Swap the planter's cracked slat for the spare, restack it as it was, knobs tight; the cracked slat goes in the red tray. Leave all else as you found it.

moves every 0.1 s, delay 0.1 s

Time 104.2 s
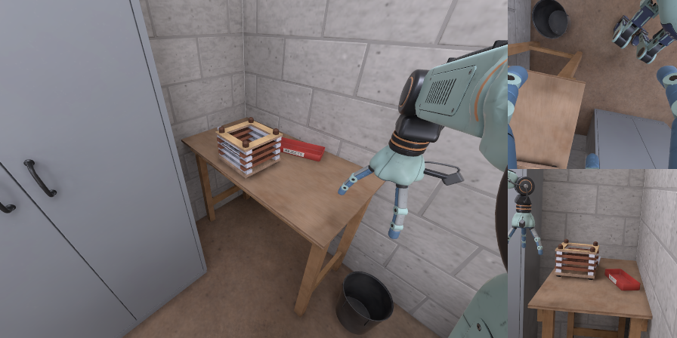C537 R572590335500600499409499458142t500418647i571541647m429541647e538514256 E475536

hold
E507510
E524532
E542556
E550566
E541554
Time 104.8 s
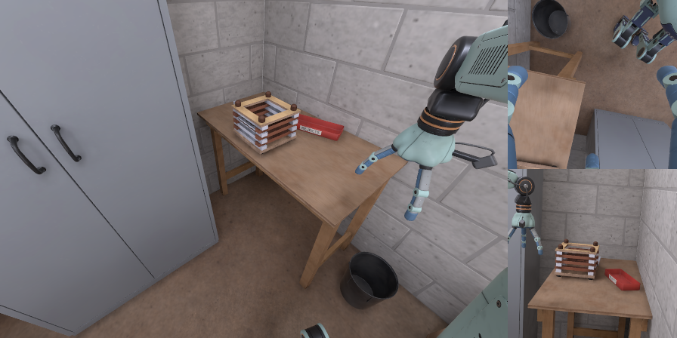C547 R586586326500600499405499470142t500418647i571541647m429541647e542509252 E483546

hold
hold
hold
hold
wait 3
R500497500
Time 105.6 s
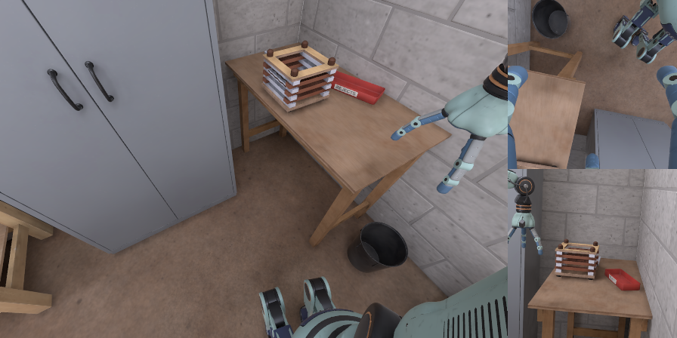C554 R594583319500600499402499478142t500418647i571541647m429541647e543507249 E487553

R500491500e501491499
R500483500e502482499
R500477501e502478498
R500474501e501479498
R500476500e501480499
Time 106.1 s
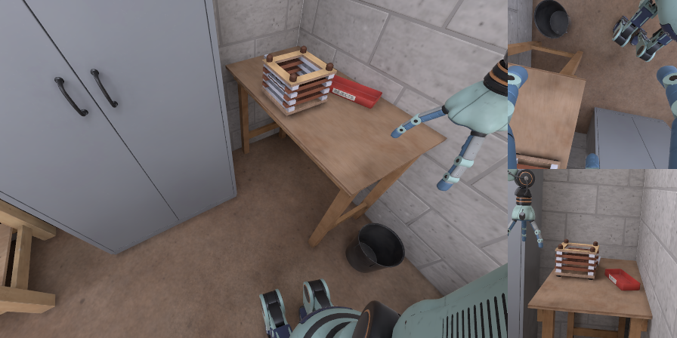C554 R593581321500600499402499478142t500418647i571541647m429541647e544507250 E487553

R500479500e501480499
R500479500e501480499
R500480500e501480499
R500485500e501480500
R500493500e501485501
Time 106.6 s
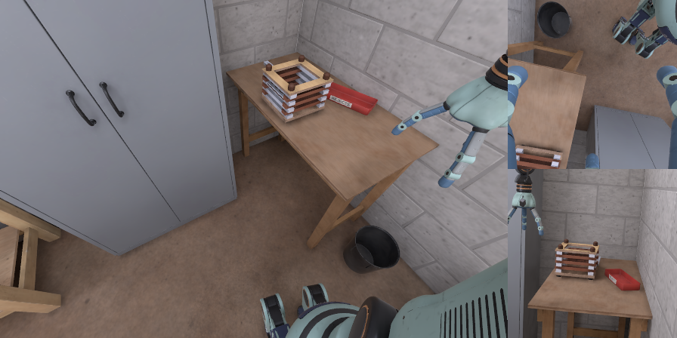C554 R593581321500600500402499478142t500418647i571541647m429541647e544508250 E487553

hold
hold
hold
hold
hold
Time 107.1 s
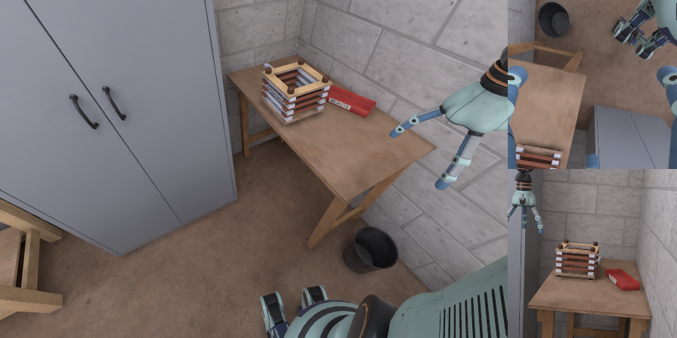C554 R593583321500600499402499478142t500418647i571541647m429541647e544507250 E487553

B501501497
B504504491
B507507484
B511511477
B514514469
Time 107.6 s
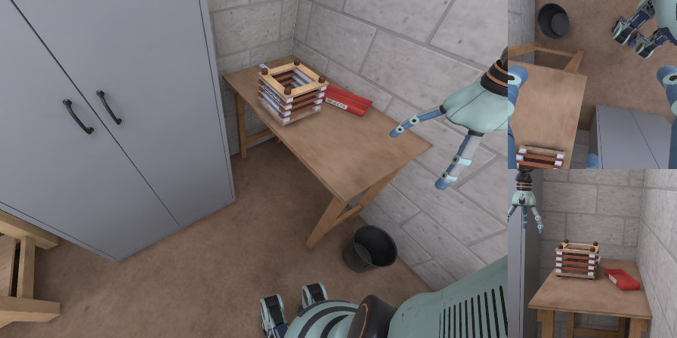C554 R593583321499600499402499478142t500418647i571541647m429541647e545507250 E487553

B517517462
B521519456
B524522450
B526524444
B528526439
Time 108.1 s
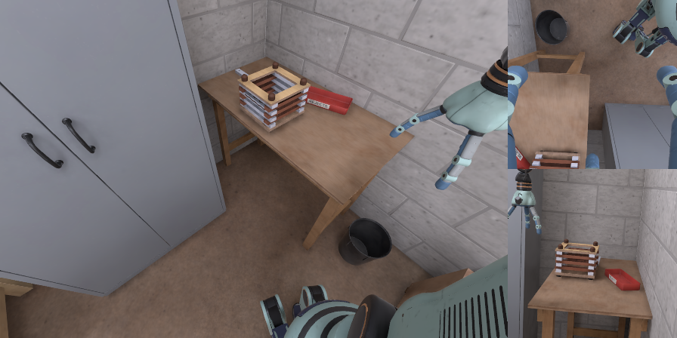C554 R593583321499600499402499478142t500418647i571541647m429541647e546507249 E487553

B531528434
B533530430
B535531426
B536532424
B538533421
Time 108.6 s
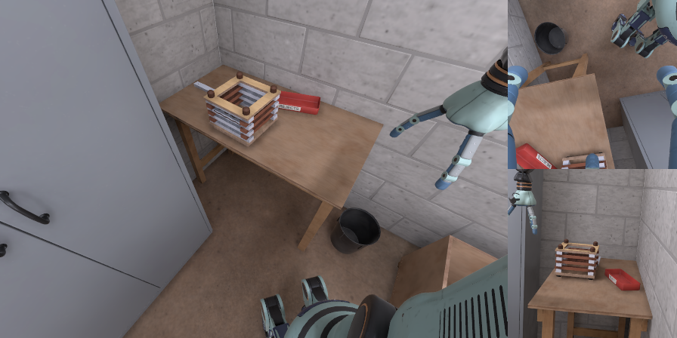C554 R593583321499600500402499478142t500418647i571541647m429541647e544507250 E487553

B539534419
B540535417
B540535417
B540535417
B540535416
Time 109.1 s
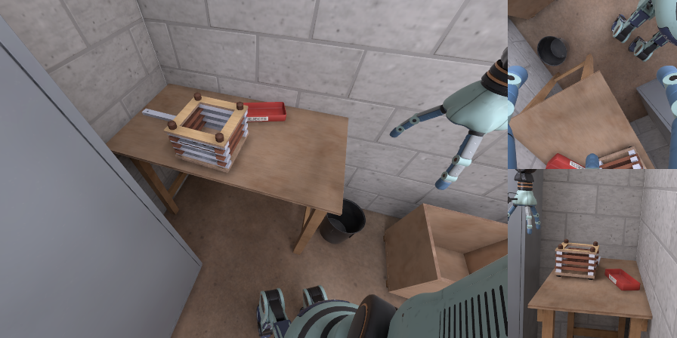C554 R593583321499600500402499478142t500418647i571541647m429541647e547507249 E487553

B539534418
B537533421
B535531425
B535531426
B533529430
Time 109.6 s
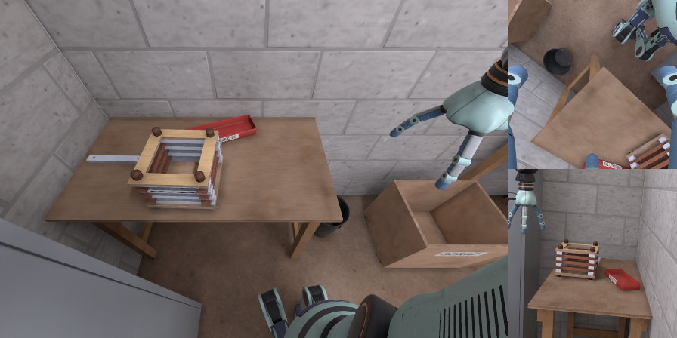C554 R593583321499600500402499478142t500418647i571541647m429541647e544507251 E487553

B530527436
B528526440
B525524446
B522521452
B519518458
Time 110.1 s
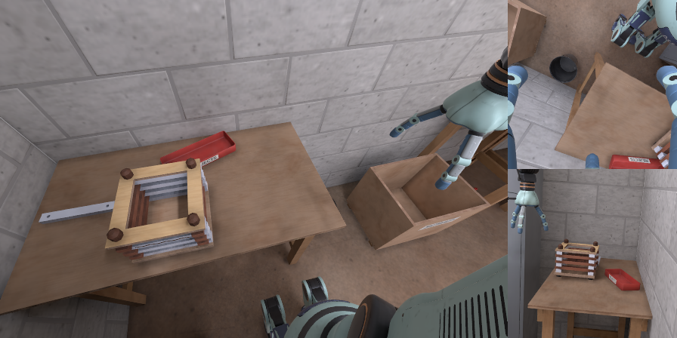C554 R593582321499600499402499478142t500418647i571541647m429541647e545507250 E487553

B516515465
B513513471
B510510478
B507506485
B503503493
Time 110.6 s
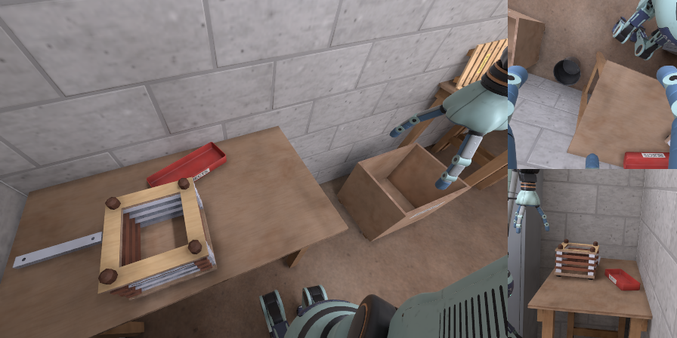C554 R593583321500600499402499478142t500418647i571541647m429541647e545507250 E487553

hold
hold
hold
hold
hold
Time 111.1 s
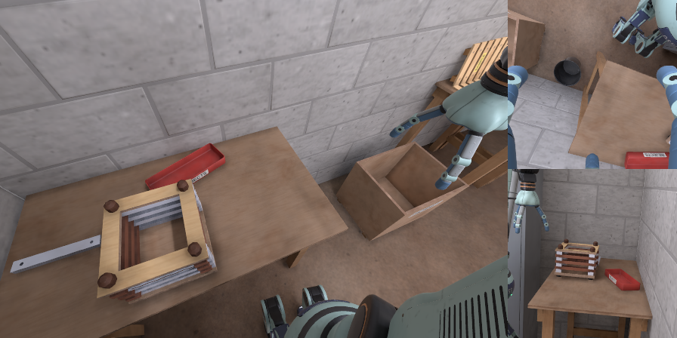C554 R593583321499600499402499478142t500418647i571541647m429541647e544507250 E487553

hold
R498500500500501500500t500501500i499500500m501500500
R489500502500507500500t500512500i490494500m510494500
R478500504500515500500
R464500505500525500500t500511500i491495500m509495500
R454500507500532500500t500507499i491495499m509495499
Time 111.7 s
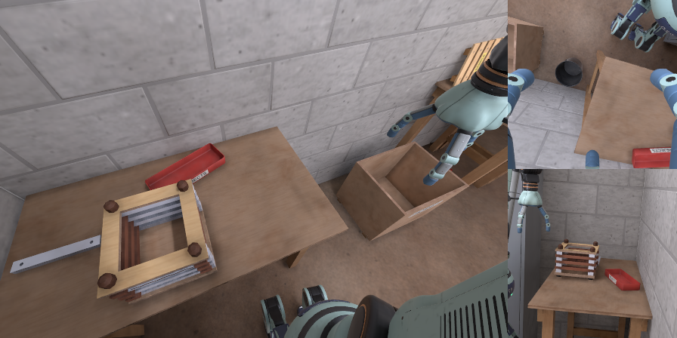C554 R588583322500600499401500489129t500428647i563536647m437536647e543507248 E487553

R447500507501537501500t500506500i491495500m509495500
R446501505501538501500t500505500i491495500m509495500
R447504501501538501500t500506500i490494500m510494500
R447506496500539502500t500507500i490494500m510494500
R447508490500540502500t500508500i490494500m510494500
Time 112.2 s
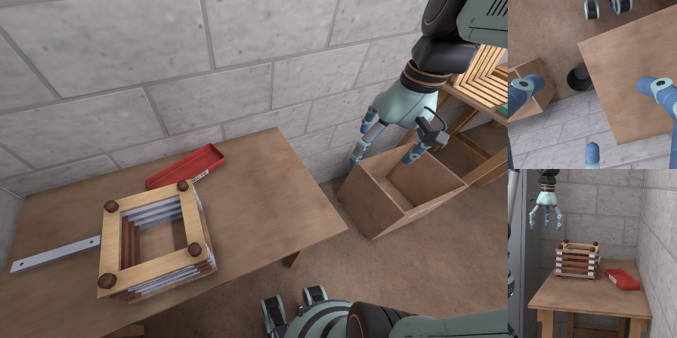C554 R561584325501600500415501553104t500437647i550529647m449529647e544506240 E487553

R449511484500539501500t500508500i490494500m510494500
R450513480500538502500t500508500i490494500m510494500
R451514477500538502500t500508500i490494500m510494500
R451515476500539502500t500508500i489494500m511494500
R451515477500538502500t500511500i490494500m510494500
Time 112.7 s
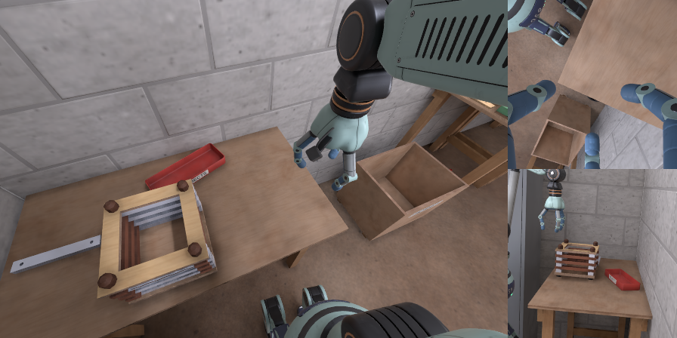C554 R533589316501600500474500596073t500449647i536521647m464521647e552506233 E487553

R452514477500538502500t500512500i495497500m505497500
R452514476500538501500t500512500i496498500m504498500
R451515476499538502500t500506500
R451515477499538502500t500510497i485491494m515491494
R451514477499538502500t500505500i499500500m501500500
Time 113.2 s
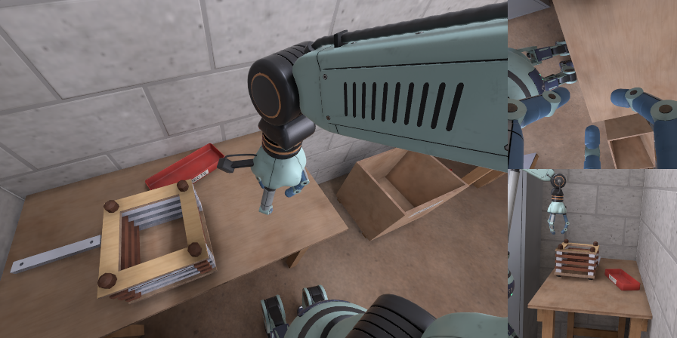C554 R506597303501600501544499590049t500465647i527515647m473515647e559506239 E487553

R451514477499538502500t500512497i488493495m512493495
R451515476499539501500t500500501i507504502m493504502
R450515476499539501500
R454514478499536501500
R459512481500532502500
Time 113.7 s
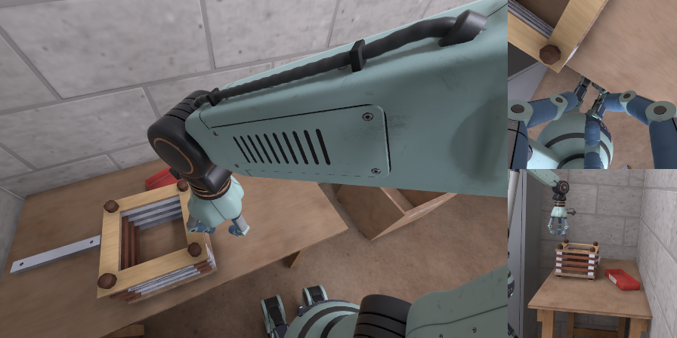C554 R480605289501600500593499538037t500472646i522513645m478513645e550507252 E487553

R468510485500525502500
R478506489499517501500
R487504494499510501500
R493502498500505501500
R498501499
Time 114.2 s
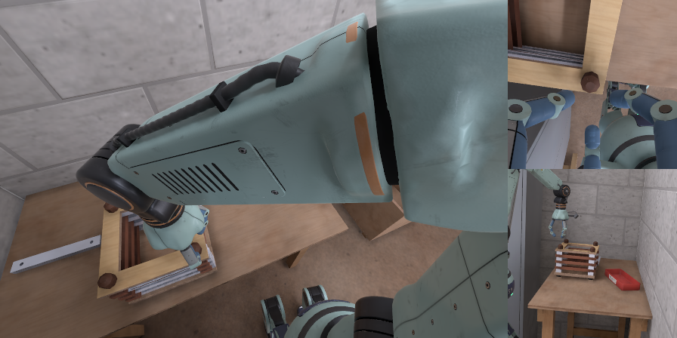C554 R465610282500600500600500497044t500470646i526515646m474515646e539508257 E487553

hold
hold
hold
R499510502500501500500
R499519503
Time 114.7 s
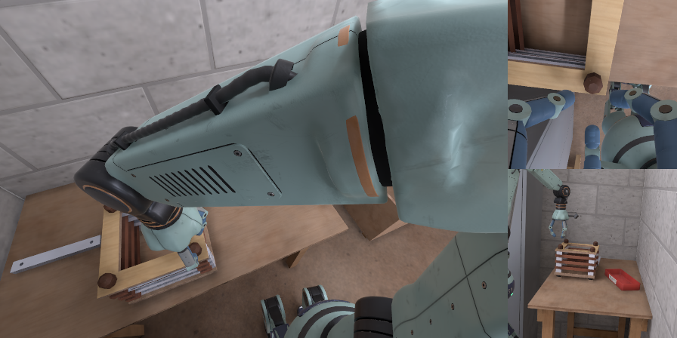C554 R464610282500600500600500496044t500470646i526515646m474515646e539508257 E487553

R499524504500501500500
R499525503500501500500
R499523502
R500518501
R500512500500500500500
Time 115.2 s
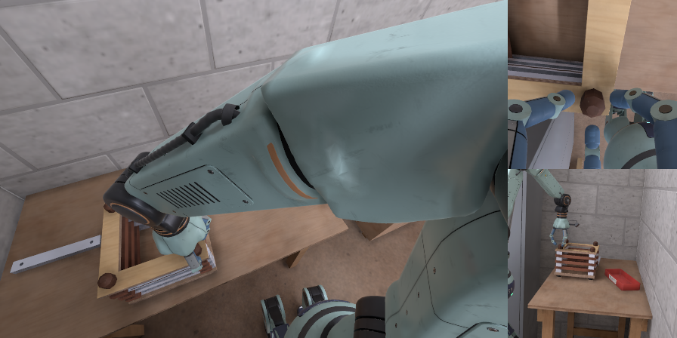C554 R464623284500600500600500494044t500470646i526515646m474515646e532510260 E487553

R500506500
R500502500
hold
hold
R500500500500499500500t500511500i491495500m509495500
R500501500t500504499i496497499m505497499
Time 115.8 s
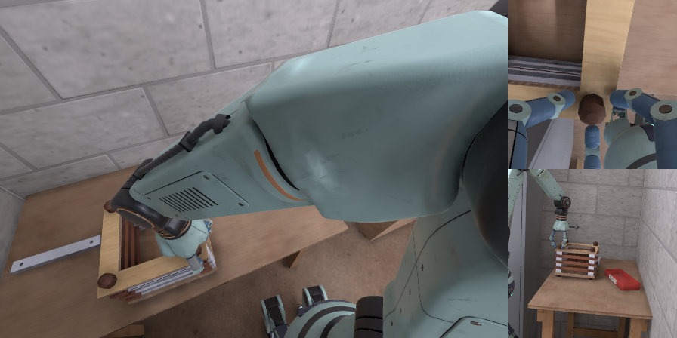C554 R464626283500600500600500495042t500472646i525514646m475514646e531511261 E487553

R500501500500499500500t500503500i497498500m503498500
R500501500500498500500t500504500i496498500m504498500
R500501500500498500500t500503501i497499501m503499501
Rt500504500i497498500m503498500
R500500500500499500500t500504499i495497498m505497498
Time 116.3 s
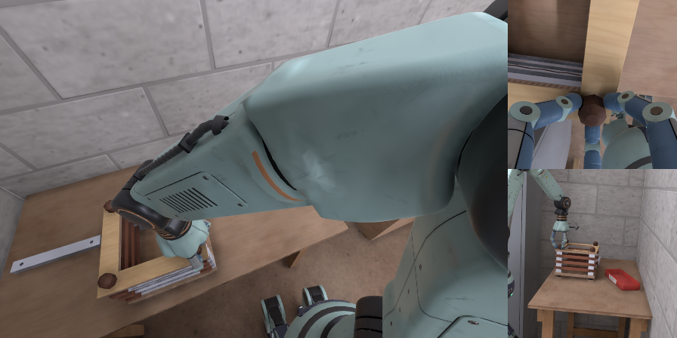C554 R464626283500600500600500497028t500478647i519511647m481511647e530511261 E487553

R500501499500496500500t500510496i488493494m512493494
R500501500500485500500t500516493i480489489m520489489
R500500500500472500500t500516492i480488488m520489488
R500499499500460500500i482487489m520490489
R500499499500452500500i483486489
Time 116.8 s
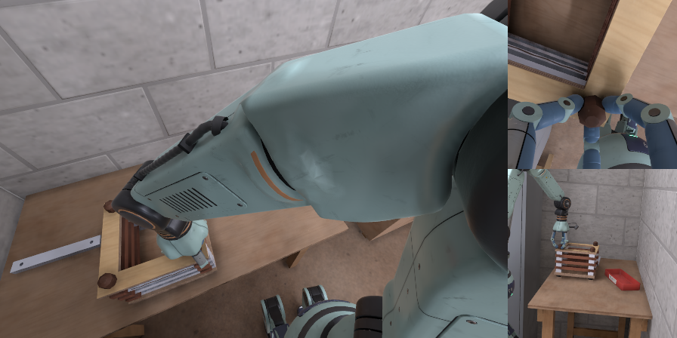C554 R464626283500600500596500527023t500481646i516512645m483509645e530511261 E487553

R500499500501449500500
R500499500501449500500
R500499499500448500500
R500499499500448499500
R500499500500448500500
